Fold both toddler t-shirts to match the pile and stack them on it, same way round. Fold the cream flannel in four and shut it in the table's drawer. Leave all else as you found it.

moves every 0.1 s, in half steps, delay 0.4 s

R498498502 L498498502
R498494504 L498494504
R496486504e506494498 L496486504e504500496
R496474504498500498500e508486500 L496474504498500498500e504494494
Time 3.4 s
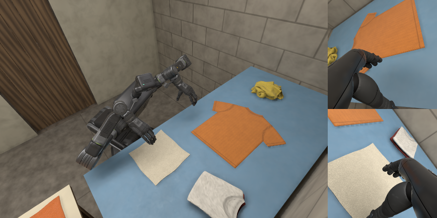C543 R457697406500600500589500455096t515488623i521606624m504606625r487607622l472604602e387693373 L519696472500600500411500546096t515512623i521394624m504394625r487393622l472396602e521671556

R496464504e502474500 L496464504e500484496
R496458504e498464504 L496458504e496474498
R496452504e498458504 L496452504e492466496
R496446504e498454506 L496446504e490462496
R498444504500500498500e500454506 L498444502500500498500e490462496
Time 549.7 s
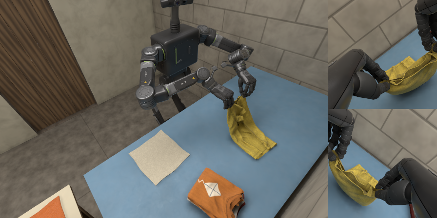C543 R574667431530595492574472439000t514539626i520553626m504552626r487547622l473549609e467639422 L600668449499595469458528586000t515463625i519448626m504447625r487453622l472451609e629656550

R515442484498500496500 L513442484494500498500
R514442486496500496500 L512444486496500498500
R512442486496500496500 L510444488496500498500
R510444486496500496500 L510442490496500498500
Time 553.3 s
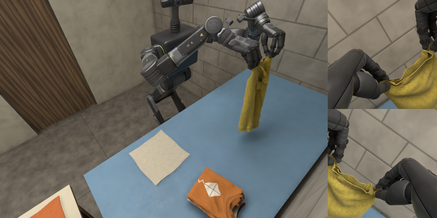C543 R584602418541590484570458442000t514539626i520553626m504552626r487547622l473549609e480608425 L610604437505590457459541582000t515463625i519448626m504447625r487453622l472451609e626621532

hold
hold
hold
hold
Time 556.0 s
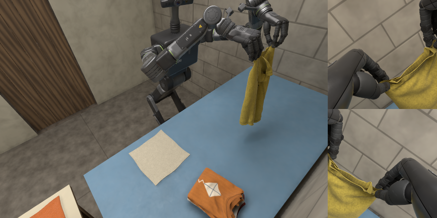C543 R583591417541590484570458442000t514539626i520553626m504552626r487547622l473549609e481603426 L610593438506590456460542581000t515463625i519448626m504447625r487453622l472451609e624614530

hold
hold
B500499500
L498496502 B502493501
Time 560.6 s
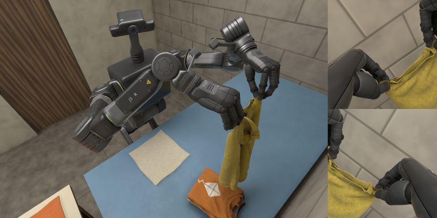C543 R540591335542590486573458446000t514539626i520553626m504552626r487547622l473549609e438603338 L566592357509590457456542579000t515463625i519448626m504447625r487453622l472451609e575614450

hold
hold
hold
hold
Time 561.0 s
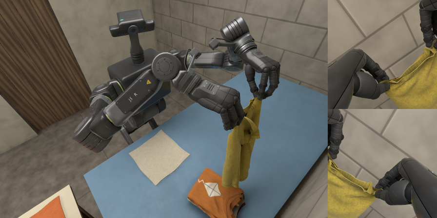C543 R540591335542590486573458446000t514539626i520553626m504552626r487547622l473549609e438603338 L566592357509590457456542579000t515463625i519448626m504447625r487453622l472451609e575614450

hold
hold
hold
R498498496500498500500 L494498498500498500500
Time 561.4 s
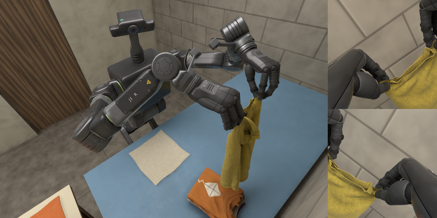C543 R540591335542590486573458446000t514539626i520553626m504552626r487547622l473549609e438603338 L566592357509590457456542579000t515463625i519448626m504447625r487453622l472451609e575614450

R496498490 L492498492500496500500
R493498482500496498500 L488498484498494500500
R493498478498494498500 L485498482498494498500
R493498474498492498500 L485498480498494498500
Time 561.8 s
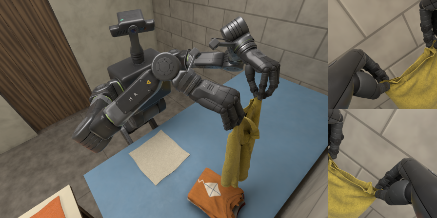C543 R540591335542590486573458446000t514539626i520553626m504552626r487547622l473549609e438603338 L566592357509590457456542579000t515463625i519448626m504447625r487453622l472451609e575614450

R495498474500492498500 L485496478500492498500
R495498472500492498500 L487498476498492500500
R495498470498492498500 L487498474498492500500
R497498468498492500500 L489498474498490498500
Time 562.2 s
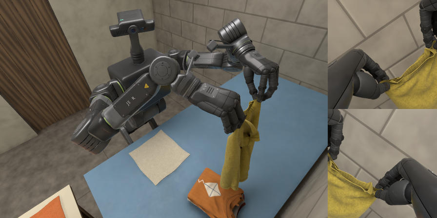C543 R539591331543589487574457449000t514539626i520553626m504552626r487547622l473549609e436605338 L564592354511589456453543577000t515463625i519448626m504447625r487453622l472451609e573613446

R499498468498492500500 L491496474498490498500
R501498468500490498500 L493498472498490498500
R503498466498490498500 L497498472498490500500
R505496466498490498500 L497498474498490500500
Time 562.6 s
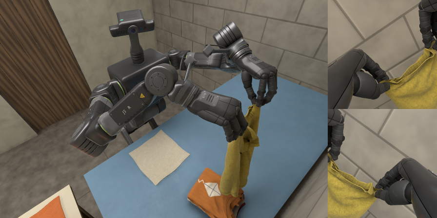C543 R538592324545589489576456453000t514539626i520553626m504552626r487547622l473549609e435607337 L562593349513589456449544574000t515463625i519448626m504447625r487453622l472451609e570611442

R505498468498492498500 L501498476498492498500
R505498470 L503500476
R507500472 L505500476
R509500474500500498500 L507502478498500500500
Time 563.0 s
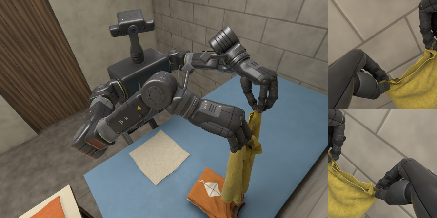C543 R539592317546589492579455458000t514539626i520553626m504552626r487547622l473549609e436608337 L561592343517589457444545570000t515463625i519448626m504447625r487453622l472451609e565609437

R511502474 L509502478
R511504476498500498500 L509504478498500498500
R509504478 L509504480
R509504480 L509504482
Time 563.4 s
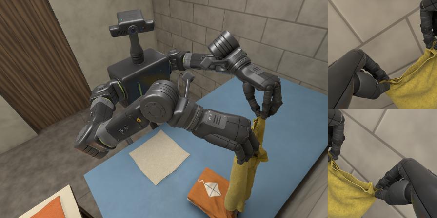C543 R540592310547588493580454461000t514539626i520553626m504552626r487547622l473549609e438609337 L561593337519588457443546568000t515463625i519448626m504447625r487453622l472451609e563609434

R509502482 L509502484
R508502486 L510502488498500500500
R506502490 L510500492
R504500496
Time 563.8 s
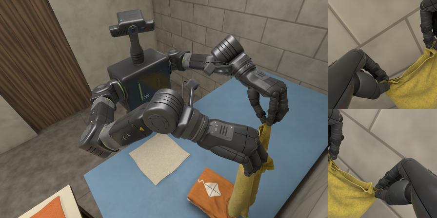C543 R542593305548588492580454461000t514539626i520553626m504552626r487547622l473549609e441609338 L563594332519588456443546568000t515463625i519448626m504447625r487453622l472451609e560609432

L502498502
hold
hold
hold
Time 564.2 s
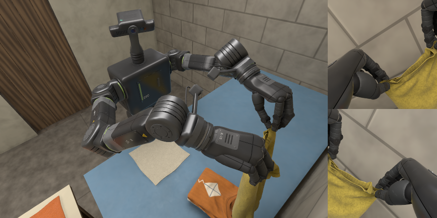C543 R544594301548588492579453461000t514539626i520553626m504552626r487547622l473549609e443609338 L565595329519588456443547568000t515463625i519448626m504447625r487453622l472451609e559609430

hold
R500496506 L500496506
hold
hold
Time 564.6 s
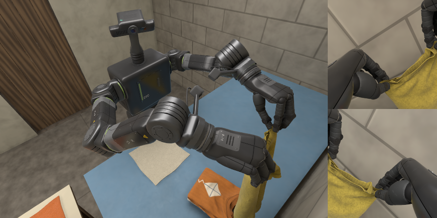C543 R544594301548588492579453461000t514539626i520553626m504552626r487547622l473549609e443609338 L565595329519587455443547567000t515463625i519448626m504447625r487453622l472451609e559609431

R500498504
hold
hold
hold
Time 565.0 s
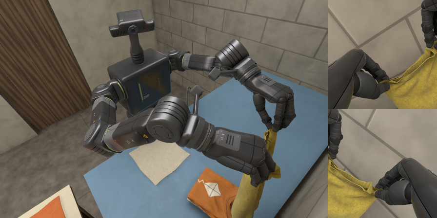C543 R544594302548588492579453461000t514539626i520553626m504552626r487547622l473549609e443609338 L565595329519587455443547567000t515463625i519448626m504447625r487453622l472451609e559609431

L500498504
hold
hold
hold
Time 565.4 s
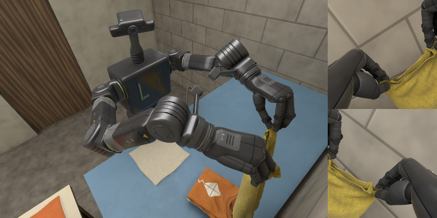C543 R544594301548588492579453461000t514539626i520553626m504552626r487547622l473549609e443609338 L565595329519587455443547567000t515463625i519448626m504447625r487453622l472451609e559609431

hold
hold
hold
hold
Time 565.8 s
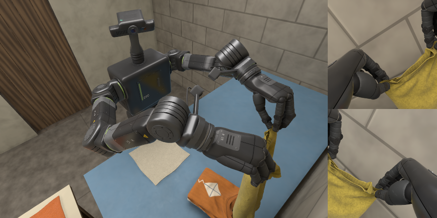C543 R544594301548588492579453461000t514539626i520553626m504552626r487547622l473549609e443609338 L565595329519587455443547567000t515463625i519448626m504447625r487453622l472451609e559609431

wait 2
R504504502 L504504502
R508510500 L508512500
R510518500 L510518500
R510518500 L510518500
R510520502 L510520500
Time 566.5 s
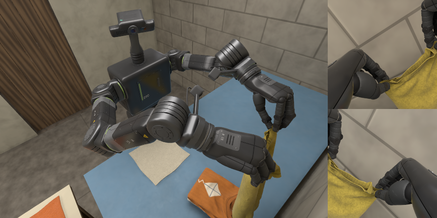C543 R544594301548588492579453461000t514539626i520553626m504552626r487547622l473549609e443609338 L565595329519587455443547567000t515463625i519448626m504447625r487453622l472451609e560609431

R508520502e498508498 L508520502e508512508
R506520504 L506520504
R504518502498500498500 L504520504
R502518504 L502520502
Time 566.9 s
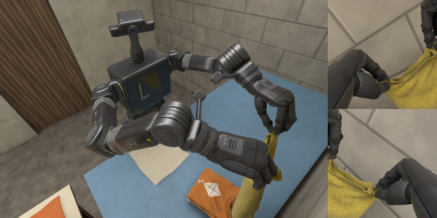C543 R546598301548588492579453461000t514539626i520553626m504552626r487547622l473549609e444611338 L567599328519587456443547567000t515463625i519448626m504447625r487453622l472451609e561612431

R500520504 L502518504
R496516506 L496516506
R490514510502500502500 L492514510502500500500
R483512517 L485514516
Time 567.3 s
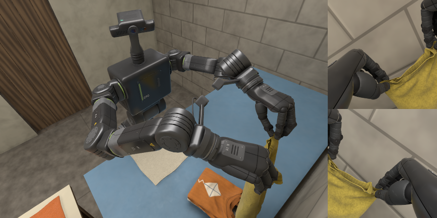C543 R547602300548587492579453461000t514539626i520553626m504552626r487547622l473549609e443614337 L568603328519587455443547567000t515463625i519448626m504447625r487453622l472451609e562615432

R477510521 L479512521502500502500
R471512525500500502500 L473512525
R469512529 L469510527
R465512531500498504500 L465510531502500502500
